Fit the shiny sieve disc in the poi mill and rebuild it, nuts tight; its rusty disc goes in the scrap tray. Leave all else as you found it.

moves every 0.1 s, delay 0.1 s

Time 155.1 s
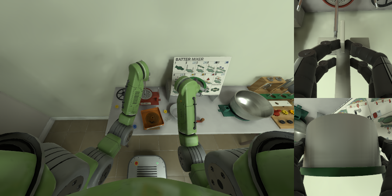C555 R573624362553564555428500569112t519434649i518562648m482568646r482429645e546625263 L492620386502575566400499505000t518507646i518492646m482484646r482518646e468624292 E500555

L505510503
L500513499
L499510498
L499506498
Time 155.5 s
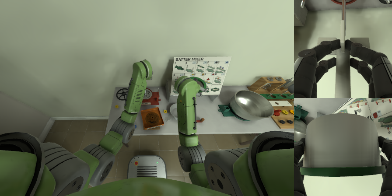C555 R573623362553564555428500569112t519434649i518562648m482568646r482429645e546625263 L494625388503575567400499506000t518507646i518492646m482484646r482518646e468626291 E500555

L499501498500501500500
hold
L499499499
hold
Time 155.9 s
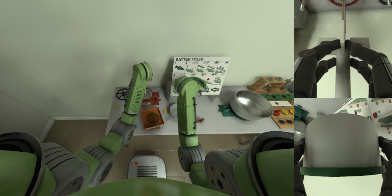C555 R573624362553564555428500569112t519434649i518562648m482568646r482429645e546625263 L494625387503575566400499507000t518507646i518492646m482484646r482518646e467627291 E500555

L499500499
L498501499
L498502499
L499503499499500500500
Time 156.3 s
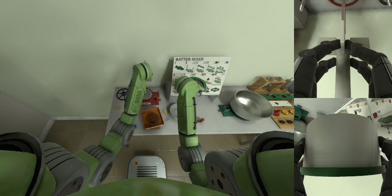C555 R573623362553564555428500569112t519434649i518562648m482568646r482429645e546625263 L494626388504575566400499507000t518507646i518492646m482484646r482518646e467627290 E500555

L499504498
L499504498
L499504498
L499503498
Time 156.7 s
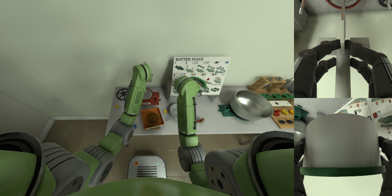C555 R573623362553564555428500569112t519434649i518562648m482568646r482429645e546625263 L494628388503575566400499507000t518507646i518492646m482484646r482518646e467628290 E500555

L499503499
L499502499
hold
Rt500537502
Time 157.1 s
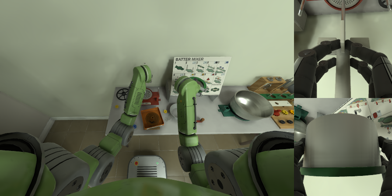C555 R573623362553564555428500569112t519434649i518562648m482568646r482429645e546625263 L494630388503575566400499507000t518507646i518492646m482484646r482518646e467628290 E500555

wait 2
L499504498
L499511498
L499520499
L499529499
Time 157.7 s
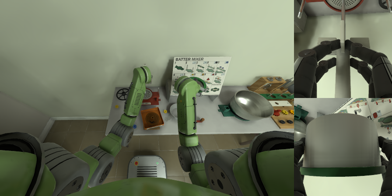C555 R573623362553564555428500569112t519435649i518562648m482568646r482429645e546625263 L494633388503575566400499507000t518507646i518492646m482484646r482518646e466630288 E500555

L499535498
L499536498
L499536498
L499536498
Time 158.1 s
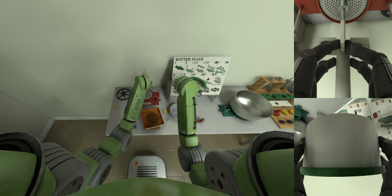C555 R573623362553564555428500569112t519435649i518562648m482568646r482429645e546625263 L494649388503575565400499507000t518507646i518492646m482484646r482518646e463636282 E500555

L500535498
L500533498
L499526498
L499518498
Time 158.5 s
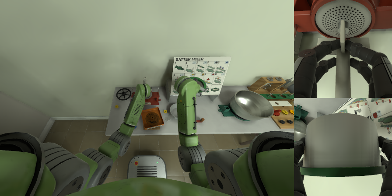C555 R573623362553564555428500569112t519435649i518562648m482568646r482429645e546625263 L494664388503575565400499507000t518507646i518492646m482484646r482518646e462639278 E500555

L499511498
L499508498
L499504498
hold
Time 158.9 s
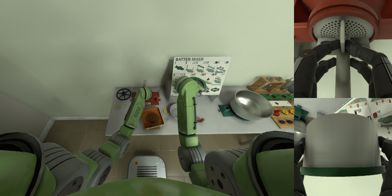C555 R573623362553564555428500569112t519435649i518562648m482568646r482429645e546625263 L494670388503575566400499507000t518507646i518492646m482484646r482518646e461640277 E500555

hold
L499500499t500490495i500515493m500514495r500486495
Lt501500500i500501500m500501500r500499500
Lt500501500i500499500m500499500r500501500
Lt500501500i500498500m500499500r500501500
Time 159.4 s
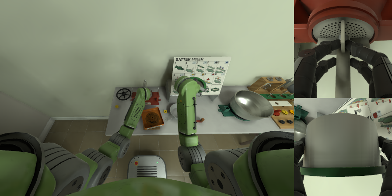C555 R573623362553564555428500569112t519435649i518562648m482568646r482429645e546625263 L494670388504575566400499507003t519509646i518490647m482482647r482520646e461640278 E500555

Lt500501500i500498500m500498500r500501500
Lt500502500i500498500m500498500r500502500
Lt500513500i500488500m500491500r500509500
Lt500518500i500484500m500486500r500514500
Lt500516500i500484500m500488500
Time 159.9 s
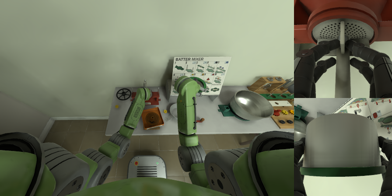C555 R573624362553564555428500569112t519435649i518562648m482568646r482429645e546625263 L494670388503575566400499507016t519516647i518484647m482477647r482524646e461640278 E500555

L500498498m500494500r500507500
Lm500499500r500501500
Lm500503500r500497500
Lr500496500
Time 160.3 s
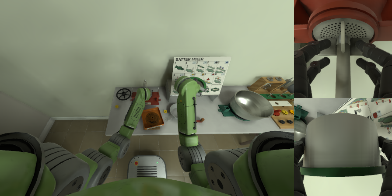C555 R573623362553564555428500569112t519435649i518562648m482568646r482429645e546625263 L494670388503575566400499507041t519529647i518471647m482468647r482533647e461640278 E500555

hold
hold
L499499499
R498498499501500500500
R497498499503499500500
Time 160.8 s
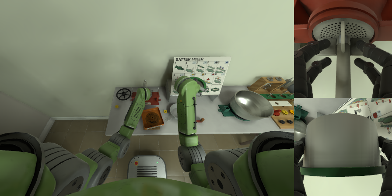C555 R573623362553564555428500569112t519435649i518562648m482568646r482429645e546625263 L494670388503575566400499507042t519529647i518471647m482471647r482530647e461640278 E500555

R493498500505496500500
R488498501508494501500
R482497502512491501500 L499497496
R476497504514489500500 L499494492
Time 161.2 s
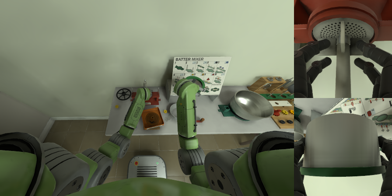C555 R568623364547557567422491562112t519435649i518562648m482568646r482429645e546629257 L494670387503575566400499507042t519529647i518471647m482471647r482530647e461640277 E500555

R470497506514488500500 L499489487500499499500t500501500m500499500
R465497509513487499500 L498484482
R461498512512487498500 L495484481498497498500
R455498514510486497500 L492488484496494495500
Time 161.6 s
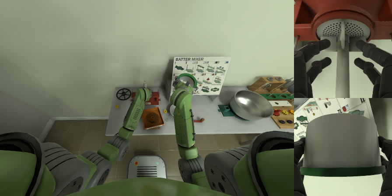C555 R553622369533542585412482544112t519434649i518562648m482568646r482429645e547635251 L493664381503576565400501504043t519530647i518471647m482470647r482530647e460641274 E500555

R451498516507486497500 L486494487495491493500
R450498517503487496500 L479499489493488491500
R449498518498488495500 L475502491492486490500
R449498518494489495500 L473505492492486491500
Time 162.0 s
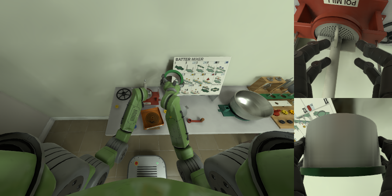C555 R531621377519536591404486525112t519434649i518562648m482568646r482429645e544635257 L485663376503581558402513487043t519530647i518471647m482470647r482530647e457641273 E500555

R449497517491489496500 L472508494492486492500
R450496516488489496500 L473508495492485492500
R451496516487489496500 L474509496493485492500
R454497516486489496500 L474509497493485492500
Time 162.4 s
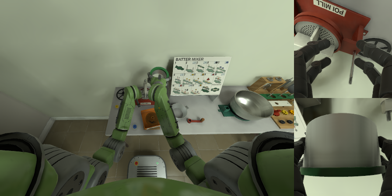C555 R509621385507550586401495511112t519434649i518562648m482568646r482429645e535629272 L473667374502587549410523463043t519530647i518471647m482470647r482530647e455641273 E500555

R460498514487490497500t498537502i501442494m501475505r501527506 L474510497492485493500
R468498511489492498500i501442494m501475505r501527506 L474510497492485494500
R479501506493494499500i501442494m501475505r501527506 L474510498492485494500
R490507502497496499500i501442494m501475505r501527506 L475510498492484494500
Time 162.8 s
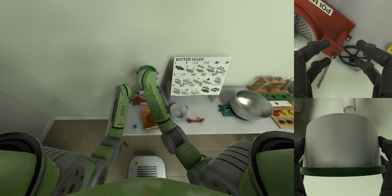C555 R495622390500563577400500500112t519434649i518562648m482568646r482429645e528621283 L462672372502592538424526441043t519530647i518471647m482470647r482530647e452640276 E500555

R498518499i501442494m501475505r501527506 L475510497493484495500
R501528498i501442494m501475505r501527506e505506492 L475510498493484496500e496500505
R502536498i501442494m501475505r501527506 L475510499493484496500e493499514
R501542498i501442494m501475505r501527506 L475511499492484496500e493497516
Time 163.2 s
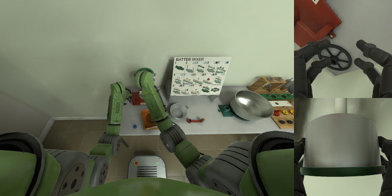C555 R494632390499564577400501498112t519434649i518562648m482568646r482429645e530625280 L452677372501595530440524424043t519530647i518471647m482470647r482530647e449640280 E500555

R501544499500500500500i501442494m501475505r501527506 L475511499492484496500e492495515
R500543499m501475505r501527506 L475510500492484497500e492493514
R501540498m501475505r501527506 L475510499492484498500
R501534498m501475505r501527506 L475510499493483498500
